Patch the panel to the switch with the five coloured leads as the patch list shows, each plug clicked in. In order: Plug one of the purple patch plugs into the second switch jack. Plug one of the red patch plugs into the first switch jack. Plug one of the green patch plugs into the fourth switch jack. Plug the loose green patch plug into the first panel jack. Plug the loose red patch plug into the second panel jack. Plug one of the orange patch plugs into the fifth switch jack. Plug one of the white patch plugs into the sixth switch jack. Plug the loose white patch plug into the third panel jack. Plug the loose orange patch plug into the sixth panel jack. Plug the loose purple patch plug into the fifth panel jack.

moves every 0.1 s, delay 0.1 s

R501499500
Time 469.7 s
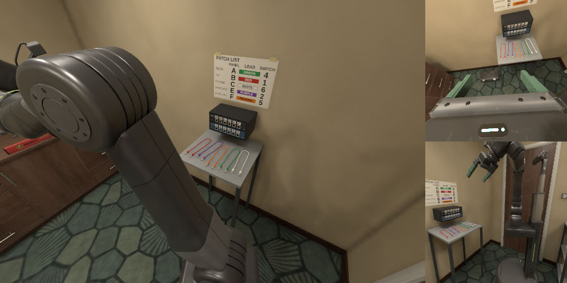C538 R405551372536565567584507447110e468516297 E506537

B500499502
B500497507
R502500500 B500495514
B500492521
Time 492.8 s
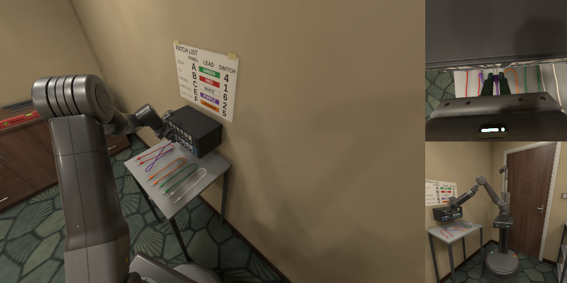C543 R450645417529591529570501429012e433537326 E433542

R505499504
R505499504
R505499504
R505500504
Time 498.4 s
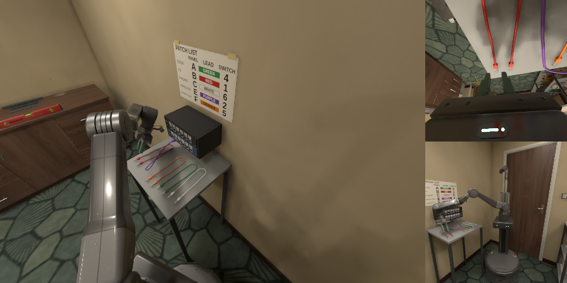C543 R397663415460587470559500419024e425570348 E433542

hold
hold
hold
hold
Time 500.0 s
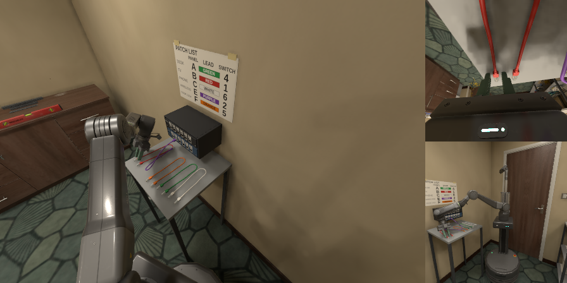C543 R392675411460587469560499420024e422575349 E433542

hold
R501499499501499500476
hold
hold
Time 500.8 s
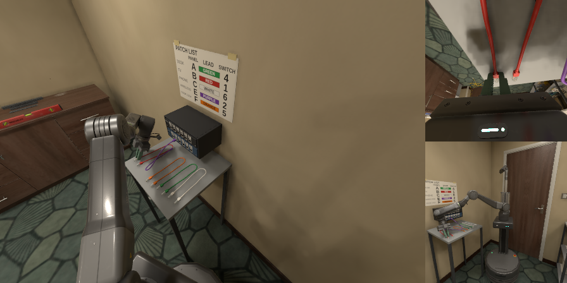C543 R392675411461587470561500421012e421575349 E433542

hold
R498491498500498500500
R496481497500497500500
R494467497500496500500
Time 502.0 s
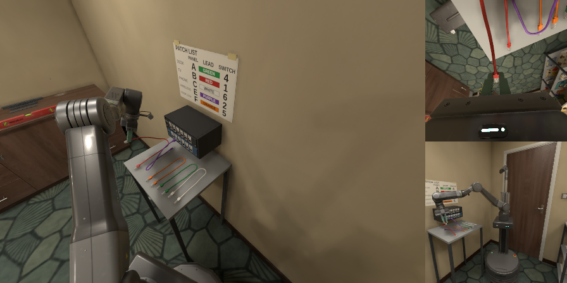C543 R392637411469591474541488409012e421556339 E433542

R510471501499525487500
R510472501500526487500
R510473501500527488500
R510473500501528489500
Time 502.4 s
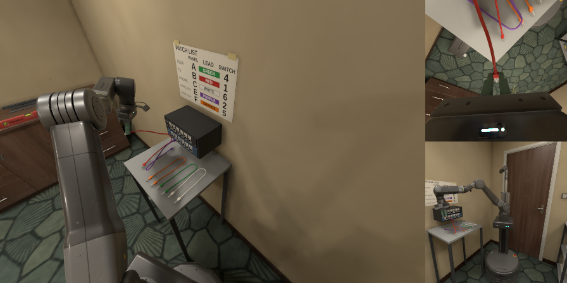C543 R396625412479596483501483402012e421548333 E433542

R510473501502528489500
R510472501502528489500
R510472501503528490500
R510473501504528491500
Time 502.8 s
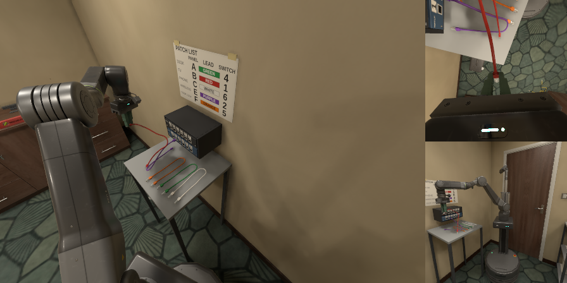C543 R400613413490599492457488411012e421541327 E433542

R511472500505528492500
R511472500506529493500
R511472501507529494500
R511473501507528494500
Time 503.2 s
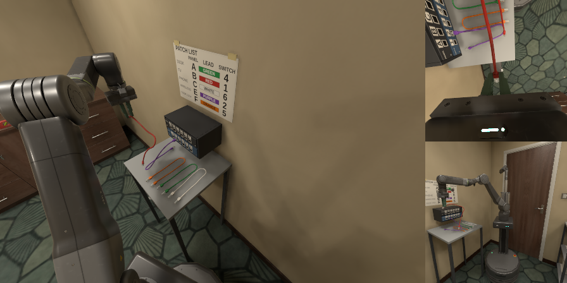C543 R405601414500600503422502437012e421536322 E433542

R511473501508528495500
R512475501509528496500
R515476500509528497500
R517479500510528497500
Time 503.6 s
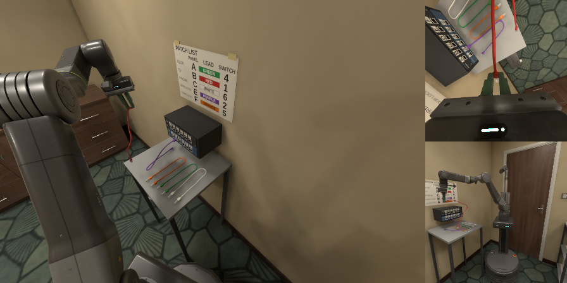C543 R410590415511599513404513477012e422532317 E433542

R519481501511527498500
R520483502512527499500
R523485502512527500500
R525490502513525500500
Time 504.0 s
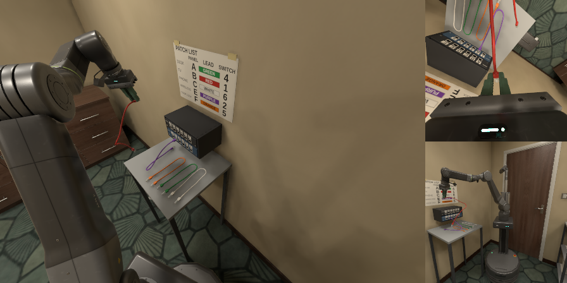C543 R418582416521595522403516521012e424528313 E433542

R528494504513523500500
R529499507511521501500
R530506510510519501500
R529512511509516501500
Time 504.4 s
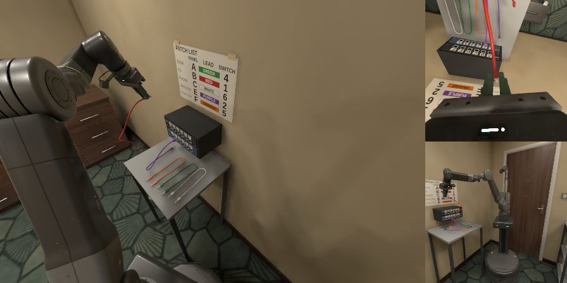C543 R430581419529591530416509554012e427525310 E433542

R529515513508513501500
R528522516507510501500
R526529518505507501500
R522534517503504500500
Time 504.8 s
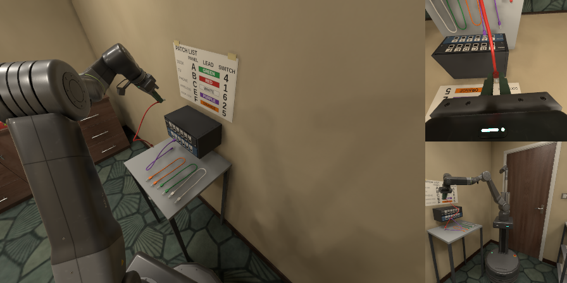C543 R443590426534588534428501569012e430527314 E433542

R516535513
R500532497
R483529480
R473527471
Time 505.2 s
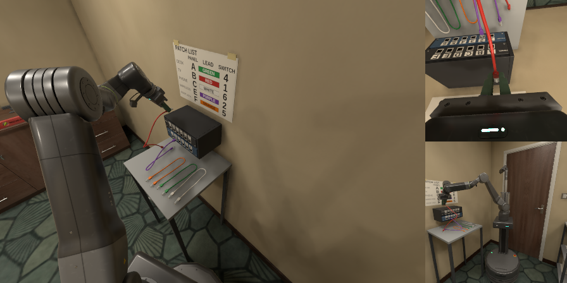C543 R446605428535587535430500571012e432531319 E433542

R473532471
R482541478
R493549485
R501550492501498499500
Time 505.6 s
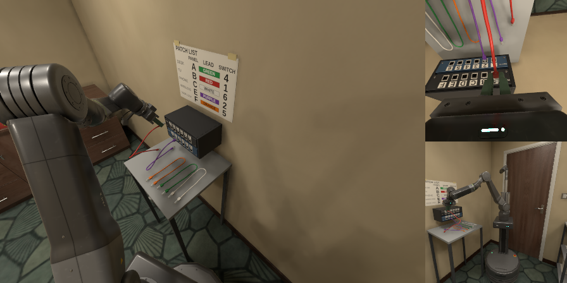C543 R437622418536587535430500571012e427529316 E433542

R505545497503496498500
R508536500504495497500
R509527504505494496500
R509517506504495497500
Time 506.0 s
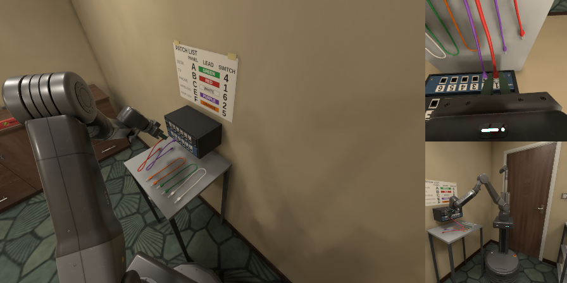C543 R439640417537584541426500567012e426534322 E433542

R507510505502496498500
R505504503
R504500502501500500500
R504499502
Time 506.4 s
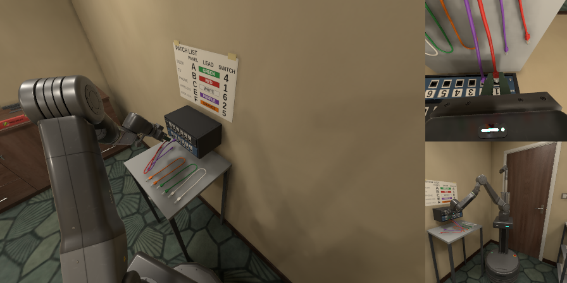C543 R441645420537581545422500563012e427537325 E433542

R504499503
R504499503
R503499501
R503500500
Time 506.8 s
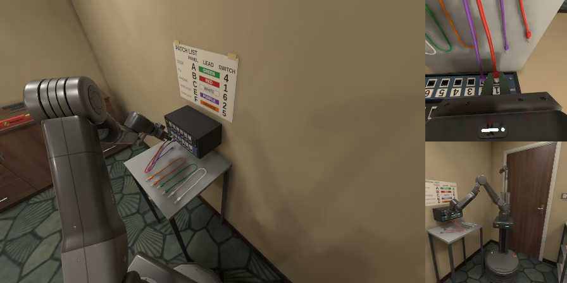C543 R443645421537581545423500563012e428538326 E433542

R504502499
R505503498
R504502498
R503502498497503502500
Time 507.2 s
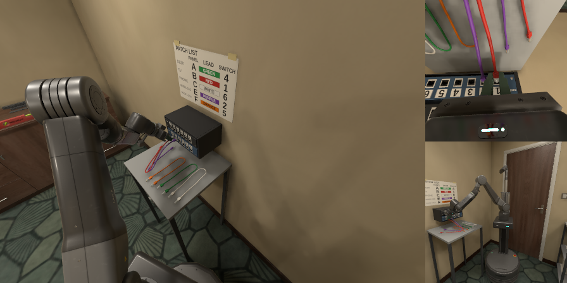C543 R444645421537581546422500563012e429538326 E433542

R503501499495507504500
R502501499494508505500
R502500499494507504500
R502500500
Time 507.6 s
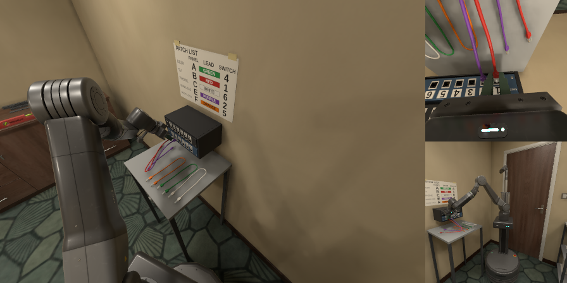C543 R444645422535586537428500570012e428539327 E433542

R502499500499502501500
hold
hold
hold
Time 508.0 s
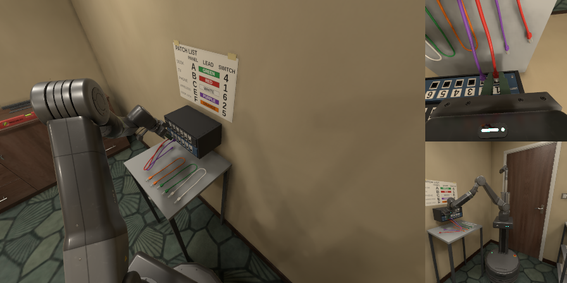C543 R444645422535587535429499571012e428540328 E433542

R503499501
R505499503
R506499504
R507499505
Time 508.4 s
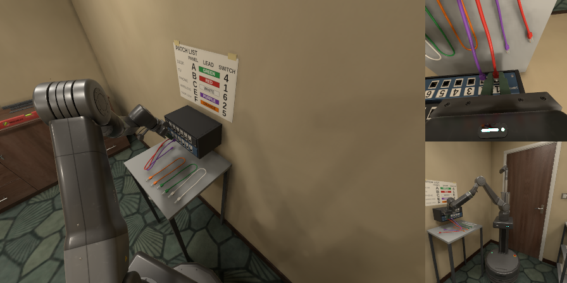C543 R445645423535587535430500571012e429540328 E433542

R506499505
R507500504
hold
R506500504
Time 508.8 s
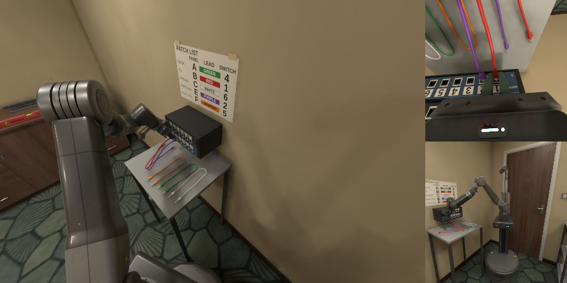C543 R446645425535587534430500571012e430541330 E433542

R504500502
R503500500
R501500498
R500500497
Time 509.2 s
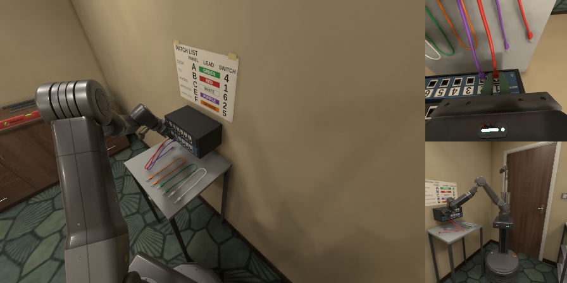C543 R445645424535587535430500571012e429541329 E433542

hold
hold
hold
R500499498500500500500
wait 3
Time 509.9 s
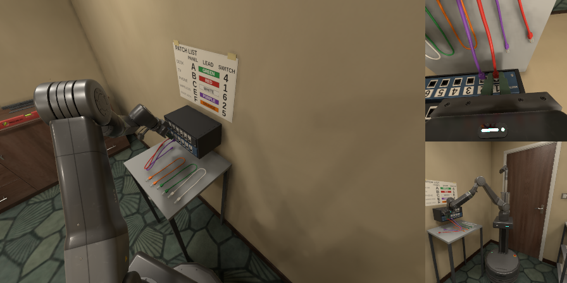C543 R445645424535587535430500571012e429540328 E433542

R500499499
hold
hold
hold
R500499498500500500510
R500499498500500500509
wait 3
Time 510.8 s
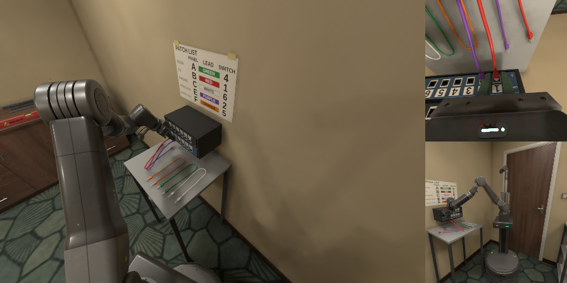C543 R445645424535587535430500571022e429540328 E433542

R500499499
R500498499
R498495497
R496491494500500500503
R494485490499500500503
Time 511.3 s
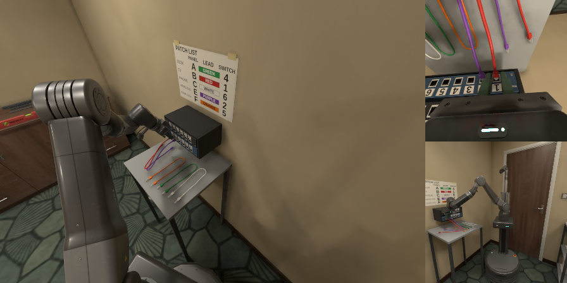C543 R444643423535587535430500571021e428540328 E433542

R491481485498500501500
R487482477495501502500
R486488469490502503500
R491497462486503505500
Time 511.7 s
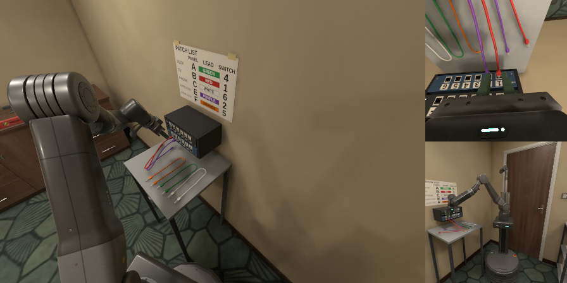C543 R439636415533590529430502572024e427535322 E433542

R499504457483504507500
R510509456482503509500
R517512457482502510500
R517515455483502512500
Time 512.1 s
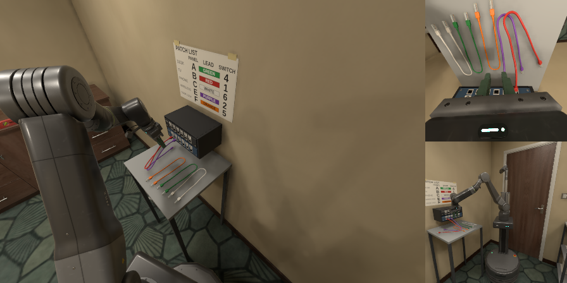C543 R440639398523597505432512573024e429531318 E433542

R514518453484502514500
R512518450485502515500
R510519450485501516500
R508521453487501518500
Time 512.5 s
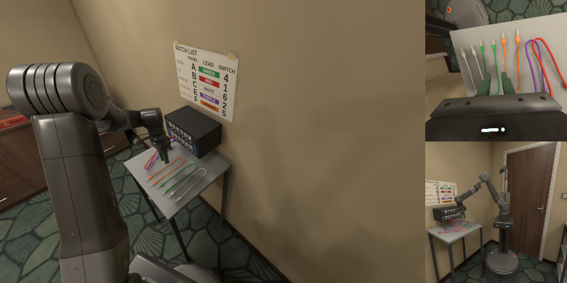C543 R445647377502598482431514571024e437529317 E433542

R508523459489502519500
R508525471491502519500
R506526484493501517500
R504521495495500513500
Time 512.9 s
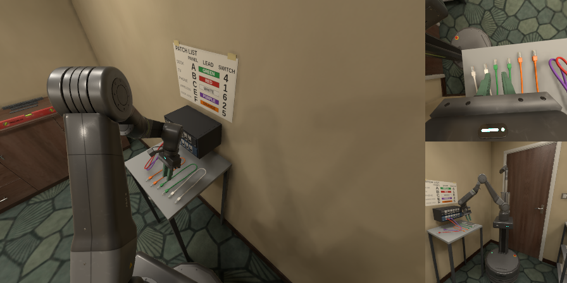C543 R448657362474591468430505571024e446531322 E433542

R502514500497500508500
R501507500
hold
hold
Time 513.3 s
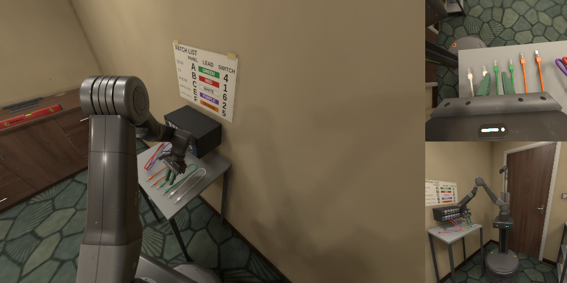C543 R449663361464587465430500571024e451538328 E433542

R499502498
R497507497
R494512494
R493516493
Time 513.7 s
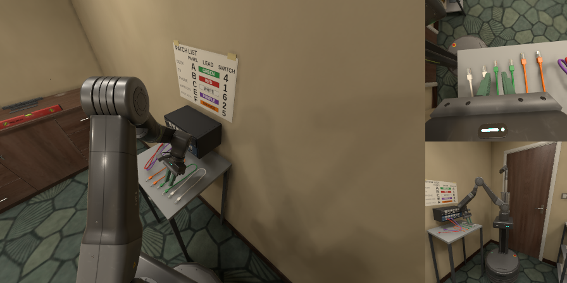C543 R448665361465587465430500571024e451538329 E433542

R493517492
R493516492
R494512493
R496509495
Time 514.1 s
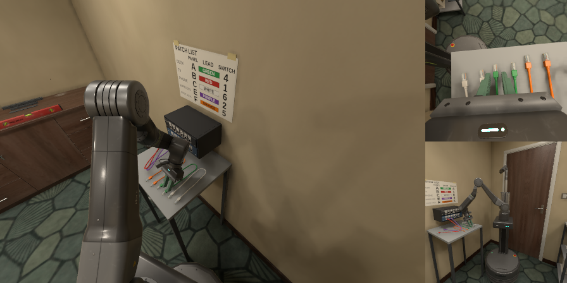C543 R445672358465587465430500571024e449541332 E433542

R497505497
R498503498
hold
hold
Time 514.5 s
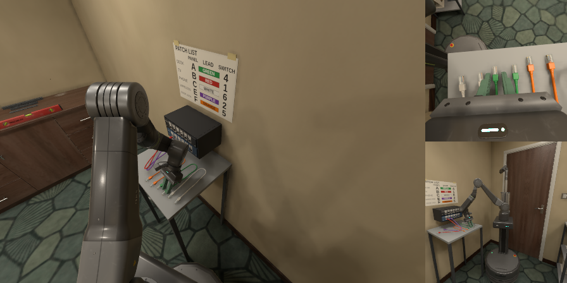C543 R444675357465587465430500571024e449543333 E433542

R500499499500500500476
hold
hold
hold
hold
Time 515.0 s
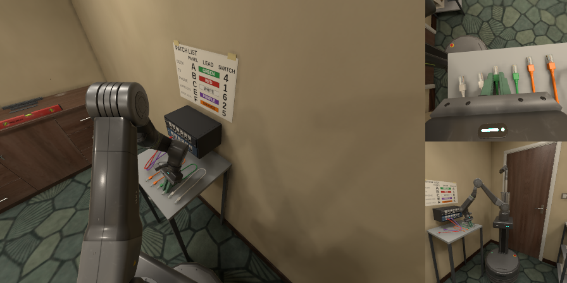C543 R444675357465587465430500571012e449543333 E433542

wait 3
R500500500
hold
hold
R500492499
R500482499
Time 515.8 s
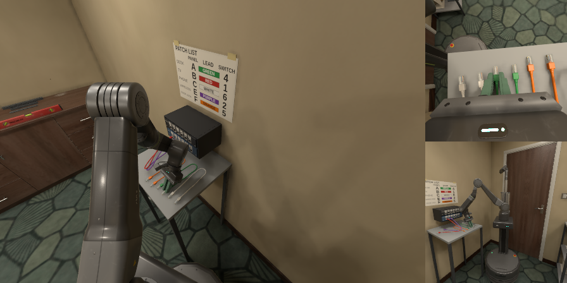C543 R444675357465587465430500571012e449543333 E433542

R500467499
R500455499500499500500
R500449500501496500500
R500450501503492501500
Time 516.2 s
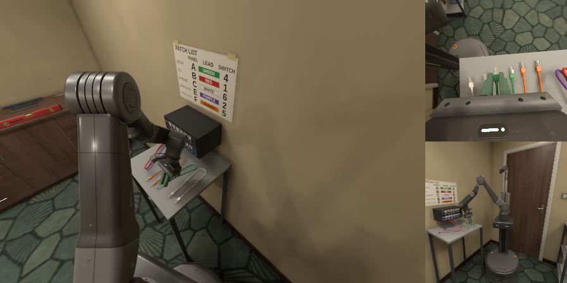C543 R444659357465587465429500570012e448535325 E433542

R501457503506486501500
R501464505508482501500
R501467506509479501500
R502468506510477501500
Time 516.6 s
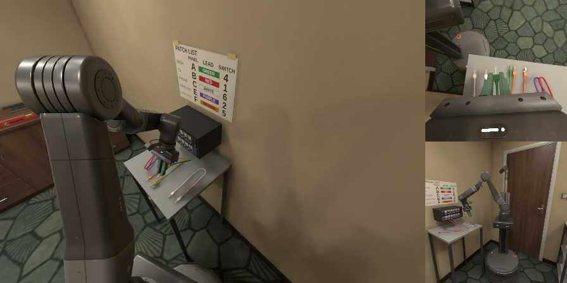C543 R445641359472590466415493552012e447525313 E433542

R502470507510475501500
R502472507510473501500
R502474508510472500500
R501474508510472500500
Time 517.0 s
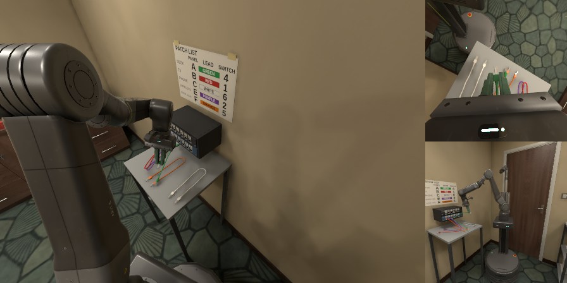C543 R446628362483594472402486513012e444519304 E433542

R501474508509471500500
R502473508509471499500
R502473509508471498500
R502473509508471498500
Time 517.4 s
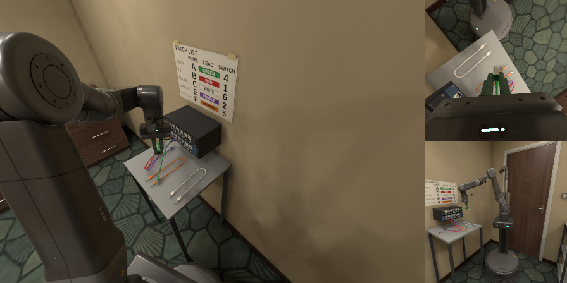C543 R447616367495598480406489468012e442516297 E433542

R501474509507471497500
R501474508506471497500
R501473508505472496500
R502473509505472496500
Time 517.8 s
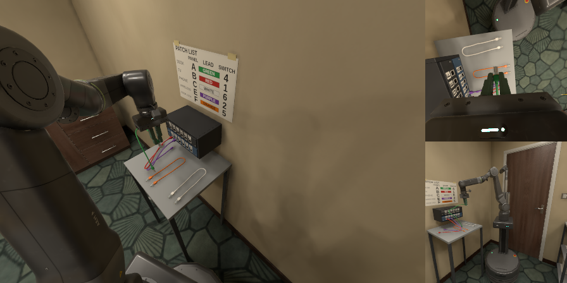C543 R448604371506599490429497430012e441513291 E433542

R502473509505471495500
R502473509505472494500
R501475511504472493500
R501477513503472493500
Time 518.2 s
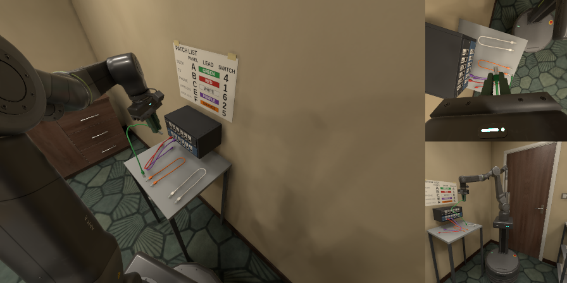C543 R448593376516599502465508407012e440511285 E433542

R501480516502472492500
R501482518502472491500
R501484520502472491500
R502485522502473490500
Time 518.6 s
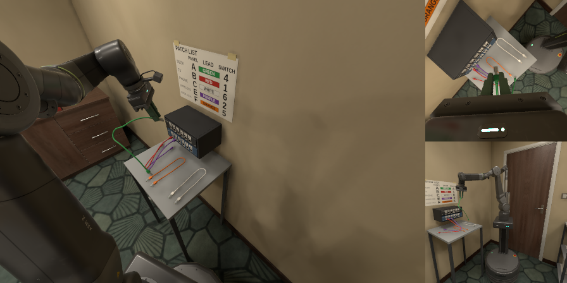C543 R449584383525596514509512401012e439511285 E433542

R503490525501474490500
R504495527501475490500
R507503528501478490500
R510507529501481491500
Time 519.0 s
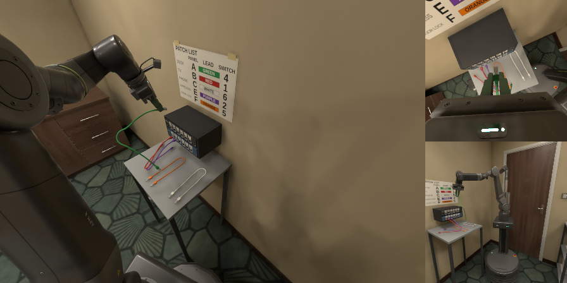C543 R451581397532591527551507414012e438513290 E433542

R512513529501484493500
R514517528501486494500
R517524527500490495500
R519530525500494496500
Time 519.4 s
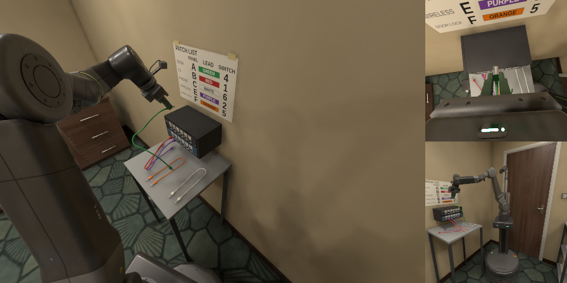C543 R457588408534588534567502426012e438516297 E433542

R516535520
R510535510501499500500
R494531492
R479527476
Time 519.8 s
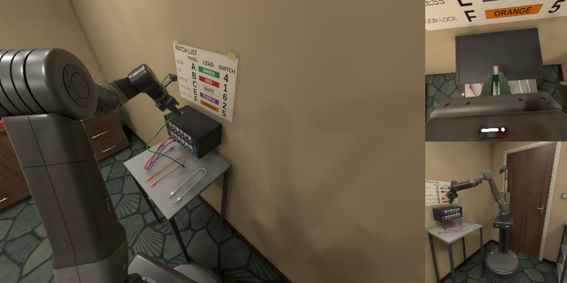C543 R462603415535587535570501429012e439522307 E433542

R473528470
R476534472
R487543478
R498548484500500500500
